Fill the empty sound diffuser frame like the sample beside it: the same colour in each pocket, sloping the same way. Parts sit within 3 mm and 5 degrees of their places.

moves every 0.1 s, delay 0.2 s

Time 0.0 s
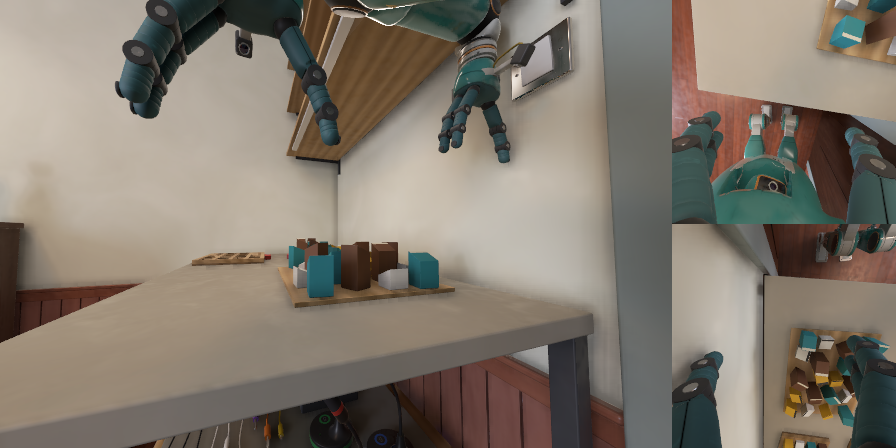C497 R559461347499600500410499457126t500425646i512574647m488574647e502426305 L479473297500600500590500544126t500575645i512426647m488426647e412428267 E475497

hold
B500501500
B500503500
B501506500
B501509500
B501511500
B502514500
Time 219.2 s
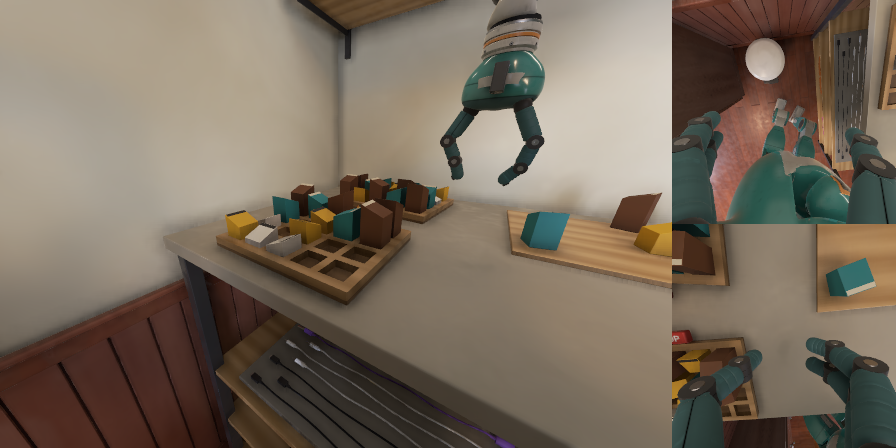C520 R557509338500600500580500440046t500468646i512531647m488531647e616443293 L439477254500600500571500570126t500575645i512426647m488426647e376432216 E474520

R563500499500501499500e515497464
R563500499e511498468
R564501499e508498472
R564500499500501500500e506498477
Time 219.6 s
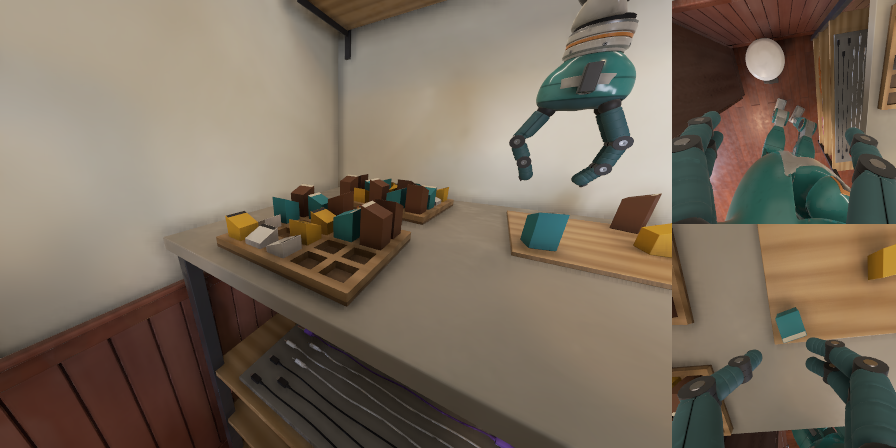C520 R584510337499600500579501439046t500468646i512531647m488531647e625441275 L439477254500600500571500570126t500575645i512426647m488426647e376432216 E474520

R564500499e505499482
R564500499500501499500e503500487
R563500499e502501492
R563501499e501502497
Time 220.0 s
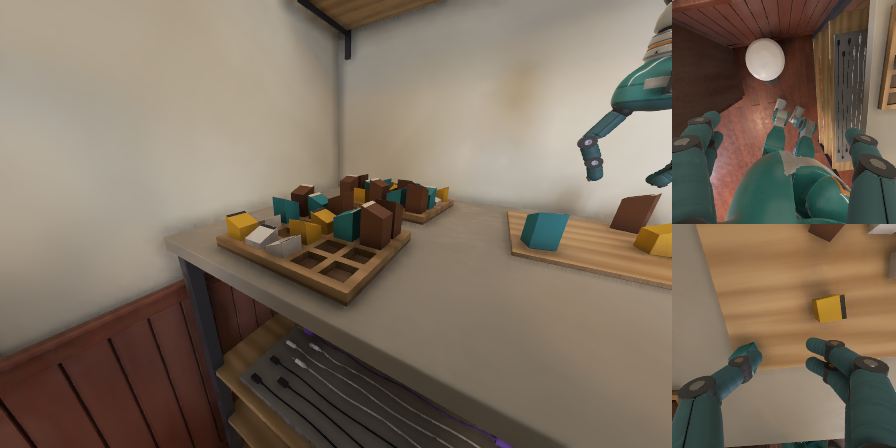C520 R611510337499600500579501438046t500468646i512531647m488531647e628440265 L439477254500600500571500570126t500575645i512426647m488426647e376432216 E474520

R563501499e500502502
R563501499500501499500e499504508
R563503499
R562506499
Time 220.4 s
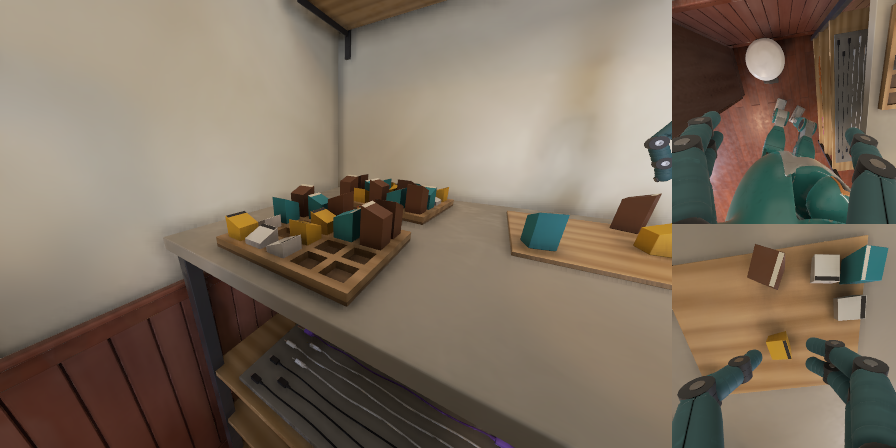C520 R638510337499600500578501438046t500468646i512531647m488531647e628441264 L439477254500600500571500570126t500575645i512426647m488426647e376432216 E474520

R555510499
R544513499
R529515500
R515514500
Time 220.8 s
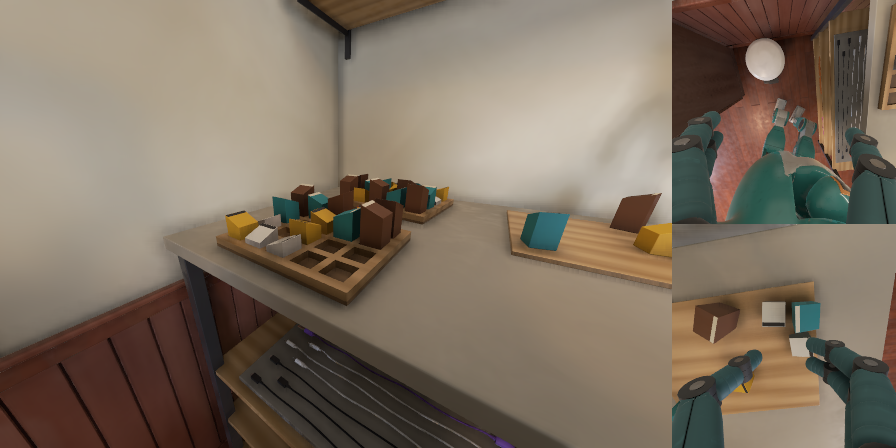C520 R664513336499600499578501437046t500468646i512531647m488531647e627444273 L439477254500600500571500570126t500575645i512426647m488426647e376432216 E474520

R506508501
R502503500
hold
hold
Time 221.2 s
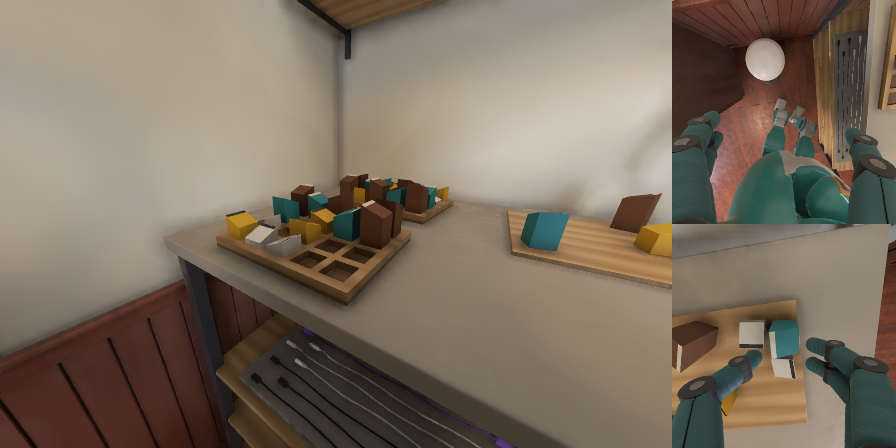C520 R672518336499600500578500437046t500468646i512531647m488531647e625446280 L439477254500600500571500570126t500575645i512426647m488426647e376432216 E474520

R501508500
R501516501
R501519501
R501518501
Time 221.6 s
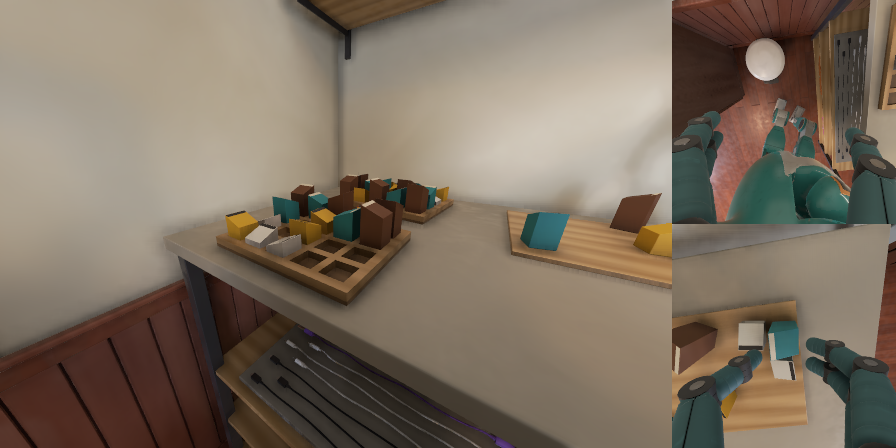C520 R672519336500600500578500437046t500468646i512531647m488531647e625447281 L439477254500600500571500570126t500575645i512426647m488426647e376432216 E474520

R501514500500500499500
R500509500
R500505499
hold
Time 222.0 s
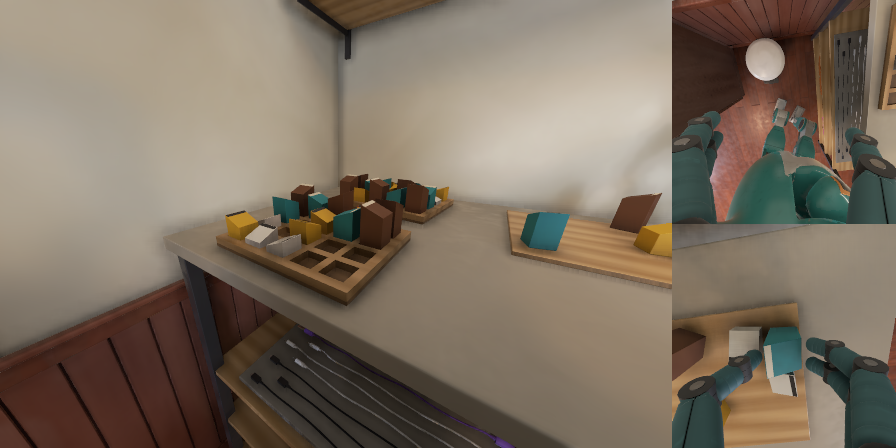C520 R672527337500600500578500437046t500468646i512531647m488531647e623448284 L439477254500600500571500570126t500575645i512426647m488426647e376432216 E474520

hold
hold
Rt500505500i500495500m500495500
hold
Rt500505500i500495500m500495500
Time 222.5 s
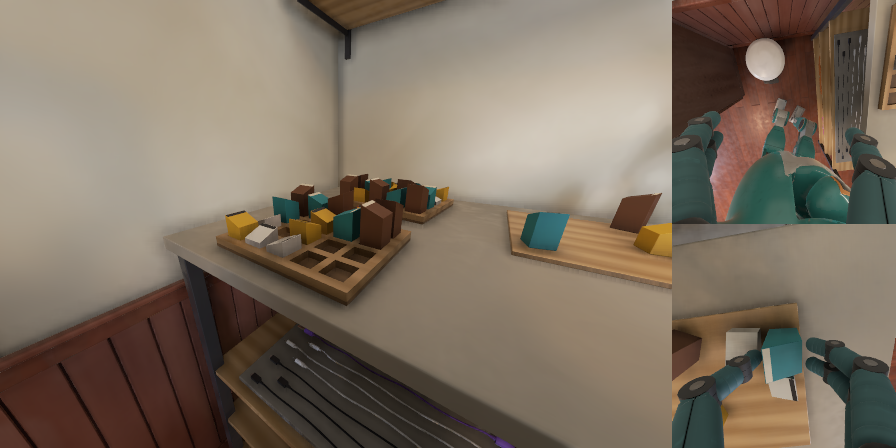C520 R672528336500600500578500437046t500468646i512531647m488531647e623448284 L439477254500600500571500570126t500575645i512426647m488426647e376432216 E474520

Rt500505500i500495500m500495500
Rt500505500i500495500m500495500
Rt500502500i500499500m500499500
Rt500505498i500497499m500497499
Rt500509497i500494498m500494498
Rt500511497i500492498m500492498
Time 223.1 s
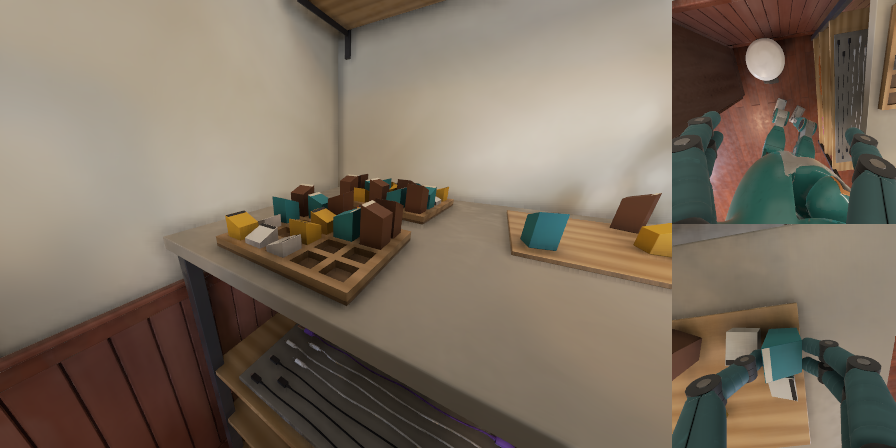C520 R673528336500600500578500437035t500473646i512525647m488525647e623448284 L439477254500600500571500570126t500575645i512426647m488426647e376432216 E474520

Rt500510497
R500494500t500510497i500492498m500492498
R500484501e500494497
R495473500500501501500
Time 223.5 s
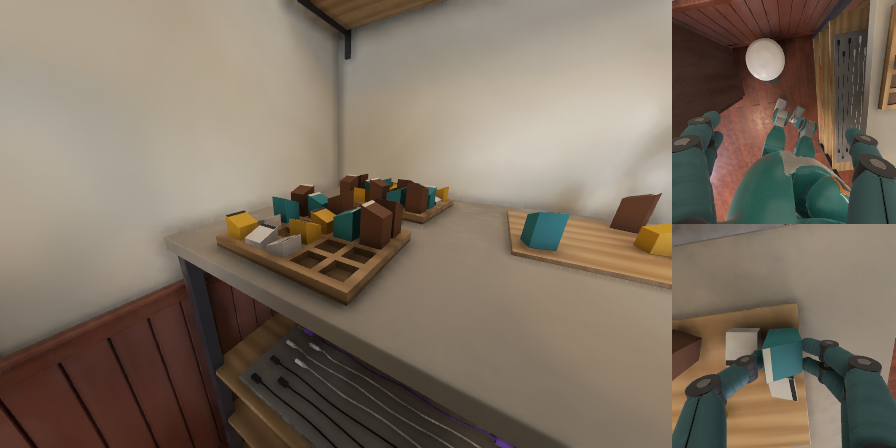C520 R672528336500600500578500437034t500475645i512525647m488525647e623448284 L439477254500600500571500570126t500575645i512426647m488426647e376432216 E474520

R487466500499503501500
R473467502500505500500
R455475503500508500500
R442483504501511500500
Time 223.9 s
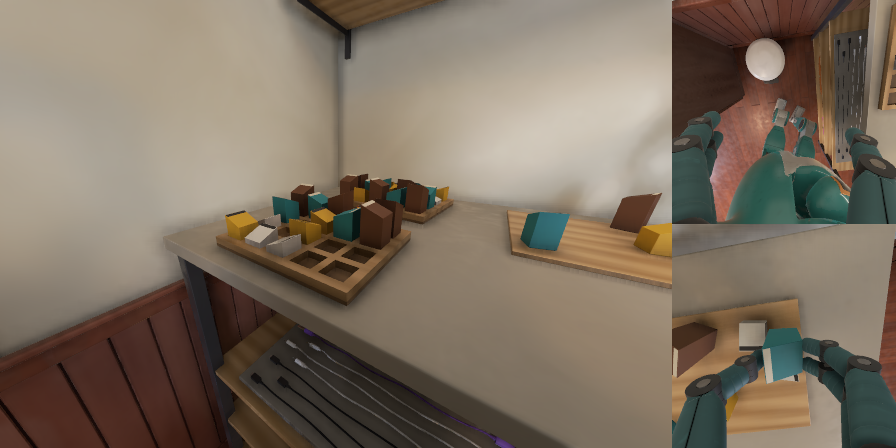C520 R670518336499600499576500435033t500475645i512525647m488525647e624444280 L439477254500600500571500570126t500575645i512426647m488426647e376432216 E474520

R436489504501512500500e503488477
R434493504500513501500e501492485
R434496505500514501500e500495493
R434497504500514501500e499496499
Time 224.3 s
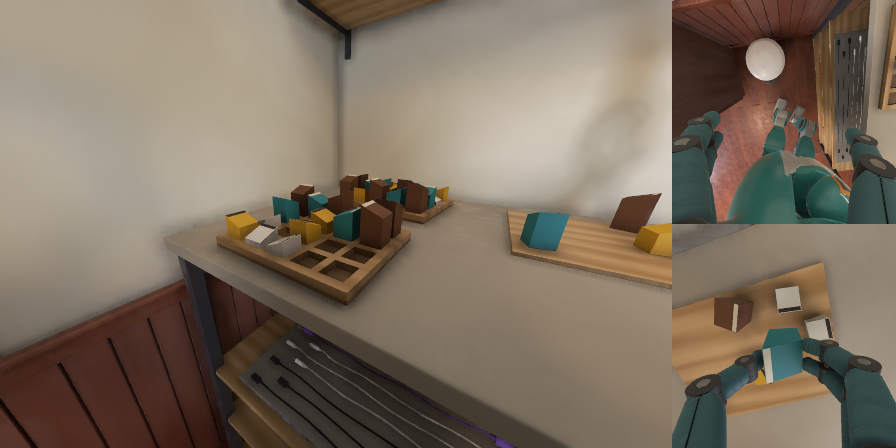C520 R648510338501600500566499425033t500475645i512525647m488525647e626437267 L439477254500600500571500570126t500575645i512426647m488426647e376432216 E474520

R434497504500515501500e498497504
R434497503500515501500e497499509
R434497504500515501500e496501515
R435497504500516501500e496504520
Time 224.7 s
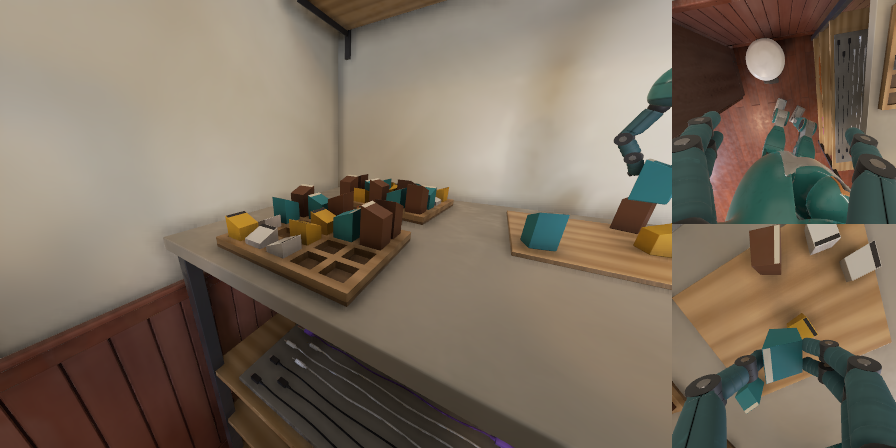C520 R620508339501600500550499413033t500475645i512525647m488525647e626435266 L439477254500600500571500570126t500575645i512426647m488426647e376432216 E474520

R435496504500516501500
R434496504500516501500
R435497503499516501500
R435497503500516501500
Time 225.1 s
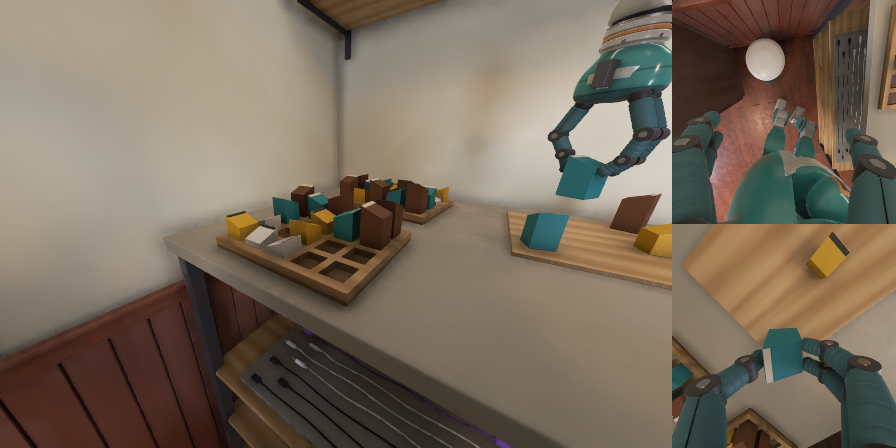C520 R592506341501600500529500404033t500475645i512525647m488525647e624437274 L439477254500600500571500570126t500575645i512426647m488426647e376432216 E474520

R434497504500516501500
R434496504500516501500
R435496504500516501500
R435497503500516501500e465515544
